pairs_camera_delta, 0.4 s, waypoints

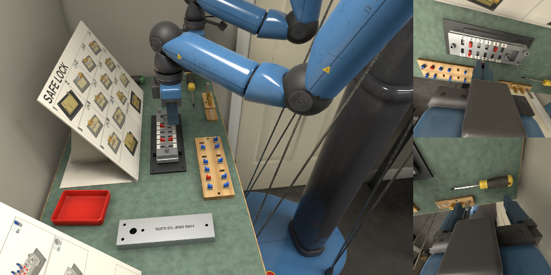R -39 -258 978, -2 74 67, -13 -66 74, 94. L -92 -51 774, -1 74 67, -13 -66 74, 5. Base. Camera 575, 2 -74 -67

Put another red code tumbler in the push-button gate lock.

R: position x=+0 y=+0 z=+0 rotation rx=+0.0 ry=+0.0 rz=+0.0 | L: position x=-11 y=-3 z=+3 rotation rx=+0.0 ry=-0.3 rz=+0.3 grip=-5 | base forward=+0 left=+0 turn_left=+0.0
